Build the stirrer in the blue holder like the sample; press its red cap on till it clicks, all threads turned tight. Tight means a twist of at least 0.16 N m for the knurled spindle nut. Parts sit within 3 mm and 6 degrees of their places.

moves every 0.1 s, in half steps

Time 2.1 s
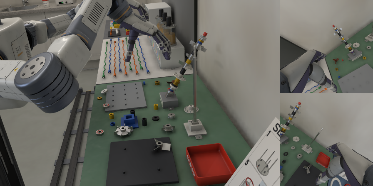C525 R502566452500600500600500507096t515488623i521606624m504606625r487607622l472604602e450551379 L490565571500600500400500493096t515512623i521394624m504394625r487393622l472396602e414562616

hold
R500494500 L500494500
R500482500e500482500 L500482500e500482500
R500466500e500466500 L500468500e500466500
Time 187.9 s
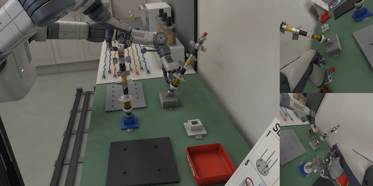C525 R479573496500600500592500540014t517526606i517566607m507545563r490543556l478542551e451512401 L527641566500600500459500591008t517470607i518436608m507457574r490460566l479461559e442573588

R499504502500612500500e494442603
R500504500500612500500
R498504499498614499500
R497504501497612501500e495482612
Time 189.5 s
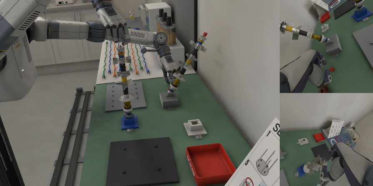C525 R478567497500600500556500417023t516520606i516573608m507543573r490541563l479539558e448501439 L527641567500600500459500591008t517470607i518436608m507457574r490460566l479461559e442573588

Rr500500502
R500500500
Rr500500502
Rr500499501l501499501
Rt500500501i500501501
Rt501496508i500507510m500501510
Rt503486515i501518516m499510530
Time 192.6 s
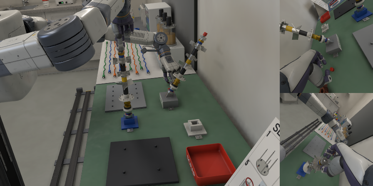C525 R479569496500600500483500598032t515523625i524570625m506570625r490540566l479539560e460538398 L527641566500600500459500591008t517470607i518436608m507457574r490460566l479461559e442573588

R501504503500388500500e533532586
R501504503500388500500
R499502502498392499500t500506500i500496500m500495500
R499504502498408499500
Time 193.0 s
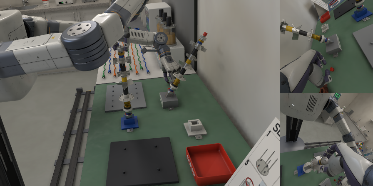C525 R479569497500600500420499560031t515524625i524570625m506569625r490540566l479539560e465543416 L527641567500600500459500591008t517470607i518436608m507457574r490460566l479461559e442573588

R501502503499434497500t500506500i500496500m500495500e507494570
R500502500499462497500t500501500i500501500m500495500
Rt500505499i500498500m500499500
R501500498t501511497i499494499m500497498r500500497l500500498
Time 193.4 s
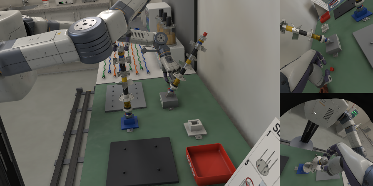C525 R479570497500600500405500532025t515527625i524569625m506564626r490540566l479539560e466543425 L527641567500600500459500591008t517470607i518436608m507457574r490460566l479461559e442573588

Rt501513496i499493498m500497498l501500497
Rm500496498r500500497
R500500500500510500500t501512497i499492498m500495498r500500497l501501497
R500500500500530500500r500500497
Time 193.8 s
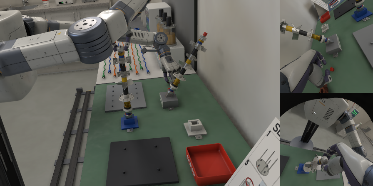C525 R479570497500600500406500534022t515529624i524568625m506564625r490540563l479540557e466543425 L527641567500600500459500591008t517470607i518436608m507457574r490460566l479461559e442573588

R501500498500556500500r500500497l500500498e494500441
R501500496500584500500r500500497l500500498
R501500496500602500500t502513497l500500498e481492402
R501500498502610501500t503515496i499492498m500494498r500501497l500501498 L500500500
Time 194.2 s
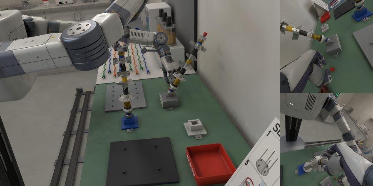C525 R479570497500600499434501575022t514529624i524567625m506564625r490540559l479540554e464542411 L527641567500600500459500591008t517470607i518436608m507457574r490460566l479461559e442573588

R498500499502612501500t503517495i499491498m500493498l500501498e467466407
R498500499503612499500
R498500499501608498500r500501499l500501499
R497500501502604501500l500501499e462426461
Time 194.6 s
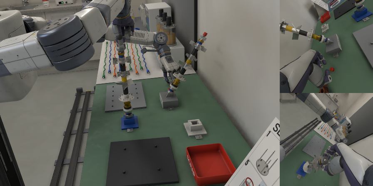C525 R479570496501600499504501600022t514529624i524567625m506564625r490541557l478541552e458534395 L527641567500600500459500591008t517470607i518436608m507457574r490460566l479461559e442573588

R497500501502598501500
R498502499502596501500t504517495r499501499e468414507
R497502501500596500500
R497502501500602500500
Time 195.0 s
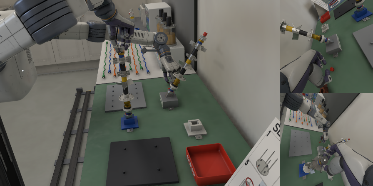C525 R479570496500600500565500576022t514529624i524567625m506564625r490542556l478542551e451518395 L527641567500600500459500591008t517470607i518436608m507457574r490460566l479461559e442573588

R499502502500606500500
R499502502500610500500e492434590
R499502502499612502500
R499502502499614502500e491450613
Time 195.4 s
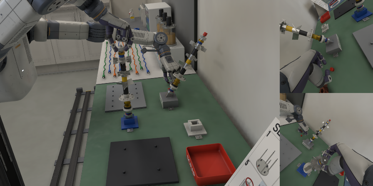C525 R478570496500600500599500514022t515529624i524567625m506564625r490542556l478542551e450505410 L527641567500600500459500591008t517470607i518436608m507457574r490460566l479461559e442573588

R501502503499614502500
R501502503498612499500
R499502504497610501500t504515496m499494498r500501500e488482610
R497502503499594502500t501506499i499496499m500497499
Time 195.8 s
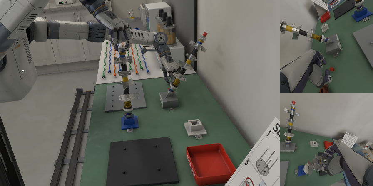C525 R479570496501600500581499441022t515529624i524567625m506564625r490542556l478542551e448500432 L527641567500600500459500591008t517470607i518436608m507457574r490460566l479461559e442573588

R497502503499570502500t500499500i500501500m500501500r500499500e492496563
R498502499499526502500t500497500i500503500m501503500r500499500
R501502498499480502500t500496500i500505500m500505500
R501502498500436500500
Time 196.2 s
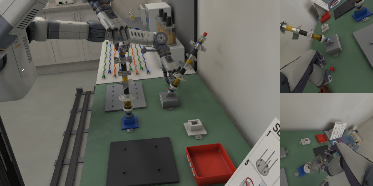C525 R478570497500600500565500424028t514526624i524570625m507567625r490542556l478542551e447499438 L527641567500600500459500591008t517470607i518436608m507457574r490460566l479461559e442573588

R501500498500408500500i500501500m500502500e502498423
R498500499500394500500i500499500m500501500
R498498499500392500500t501499500m500501500r500499502l500499501
R498500499500390500500i500499500r500500503e508532389
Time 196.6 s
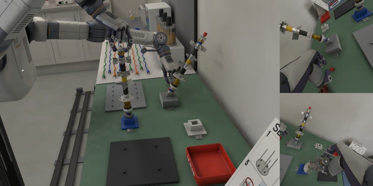C525 R478570497500600500598500482031t514524624i524571625m506570625r490542557l478542551e448501421 L527641567500600500459500591008t517470607i518436608m507457574r490460566l479461559e442573588

R501500498500390500500r500499503l501497503
R501500498500390500500l501498505e507554393
R501500498502392501500r500499506l501499504
R503500499502396501500
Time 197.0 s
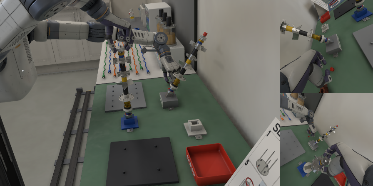C525 R478570496500600499584500554032t515523624i524571625m506570625r490540561l479539556e450511401 L527641567500600500459500591008t517470607i518436608m507457574r490460566l479461559e442573588

R504500499502400501500i499500500l500500502
R504500501500402500500r500500502e527588469
R502500501500402500500r500500502l500500502e539612490
R503500499500398500500
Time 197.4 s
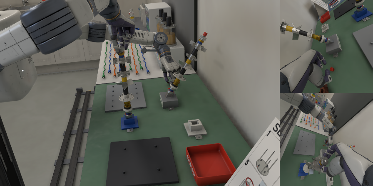C525 R479570497500600499532500595032t515523624i523571625m506570625r490540565l478539558e455528393 L527641567500600500459500591008t517470607i518436608m507457574r490460566l479461559e442573588

R503502499500394500500l501500502
R502500501500392500500
R501502504500388500500
R501500504500388500500
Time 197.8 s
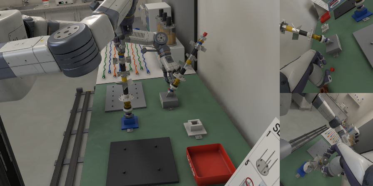C525 R479570496500600500461500592032t515523624i523571625m506570625r490540566l479539560e462542403 L527641567500600500459500591008t517470607i518436608m507457574r490460566l479461559e442573588

R501502503500388500500e524506596
R500500500499398497500t500505500i500495500m500495500
R499500502499418497500
R499500502498444499500t500505500i500495500m500495500e504492558
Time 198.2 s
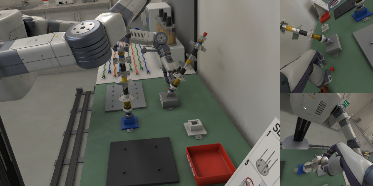C525 R479570497500600501412500547026t515526625i523568626m506567625r490540566l479539560e466544420 L527641567500600500459500591008t517470607i518436608m507457574r490460566l479461559e442573588

R500500500498470499500t500500499i500499500m500495500
Rm500495500
R501500498t500506499i500496499m500499500r500500499
R501500498500500500500t501514497i500493498m500498498r500500497l500500498
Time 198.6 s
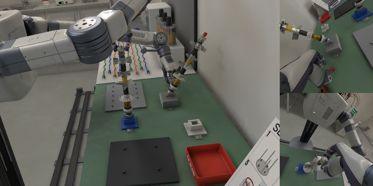C525 R479570497500600500406500534025t515526624i524567626m506563626r490540566l479539560e466542424 L527641567500600500459500591008t517470607i518436608m507457574r490460566l479461559e442573588

Rt501515497m500497498
R500500500500502500500i499492498r500500497l501500497
R500500500500518500500m500495498r500500497
R500500500500538500500r500500497l501501497
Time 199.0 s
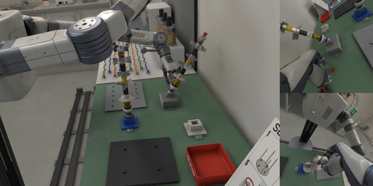C525 R479570497500600500408500538022t515529624i524567626m507564625r490540563l479539557e466543423 L527641567500600500459500591008t517470607i518436608m507457574r490460566l479461559e442573588

R501500498500566500500t502513497r500500497
R501500496500590500500t503514497i498491498r500500497l500500498e485492411
R501500496500606500500t503515496m499494498r500501497l500500498
R499500497501610498500t504516495i498490497m499493497l500500498
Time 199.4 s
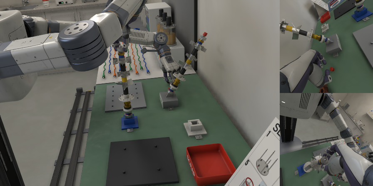C525 R479570496500600499442501581022t514529624i524567626m507564625r490540559l479540554e464542408 L527641567500600500459500591008t517470607i518436608m507457574r490460566l479461559e442573588

R498500499503612499500t504517495r500501498l500501498e465464413
R498500499503612499500
R498500499502606501500r500501498l500501499e462430450
R497500501502600501500e462416473
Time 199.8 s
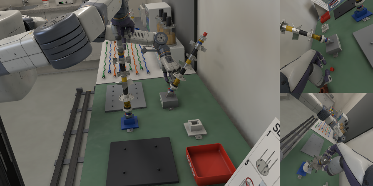C525 R479570496500600499512501599021t514529624i524567625m506563624r490541557l479541552e457532394 L527641567500600500459500591008t517470607i518436608m507457574r490460566l479461559e442573588

R497500501502596501500
R497500501500596500500i499489497r499502499l500501499
R497500501500598500500
R499502502500604500500e483424558
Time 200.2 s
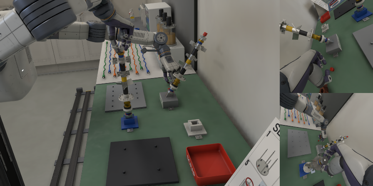C525 R479570496500600499570500571021t514529624i524567625m506563624r490543556l478542551e451517396 L527641567500600500459500591008t517470607i518436608m507457574r490460566l479461559e442573588

R499502502500608500500
R499502502500610500500e490432598
R499502502500610500500
R501502503498612499500
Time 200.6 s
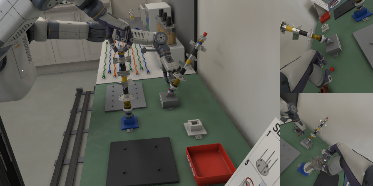C525 R478570496500600501600500506021t514529624i525567625m506563624r490543556l478542551e449504413 L527641567500600500459500591008t517470607i518436608m507457574r490460566l479461559e442573588

R501502503497614501500t505517495m500494498e492470617
R499502502497612501500
R497502501497606501500t503511497i498493498m500496499e486486603
R497502501499584502500t500503500i500498500m500499500
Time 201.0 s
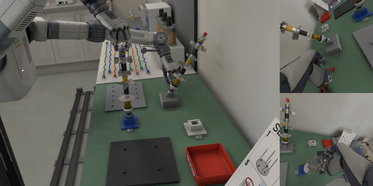C525 R479570497501600500577500436021t515529624i524567625m506563624r490543556l478542551e447499434 L527641567500600500459500591008t517470607i518436608m507457574r490460566l479461559e442573588

R499502502500554500500t499498500i500501500m500502500
R500502500500508500500t500497500i500503500m500504500
R500502500497462501500t500496500i500504500m500504500e497492476
R499500497499422502500m500503500
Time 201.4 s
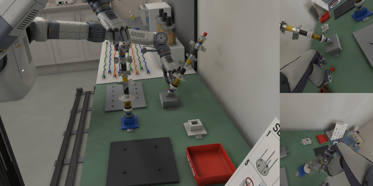C525 R479570497500600500568500427028t514526624i524570626m506567625r490543556l478542551e447499437 L527641567500600500459500591008t517470607i518436608m507457574r490460566l479461559e442573588

R499498497500402500500i500501500
R499500497500392500500e506510397
R501500498500390500500t501499500m500501500r500499502l500499501
R500500500500390500500i499499500m500502501r500498506l501498505e507534389
